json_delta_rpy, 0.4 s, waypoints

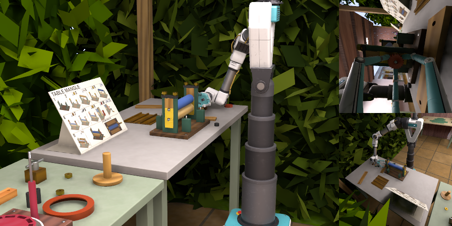R 394 -268 86, 9 100 0, -44 4 -90, 41, tips 0 -26 199, 23 14 199, -24 14 199. Base. Camera -250 2086 634, 31 -92 -24, -95 -31 -1

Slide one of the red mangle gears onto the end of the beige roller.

{"arm": {"position": {"x": 0.9, "y": 12.4, "z": 0.5}, "grip": 0.15, "thumb": {"thumb_x": 0.0, "thumb_y": 9.2, "thumb_z": -2.1}, "index": {"index_x": -11.6, "index_y": -6.7, "index_z": -3.6}, "middle": {"middle_x": 13.1, "middle_y": -8.6, "middle_z": -4.0}}, "base": {"forward": 0.0, "left": 0.1, "turn_left": 0.0}}
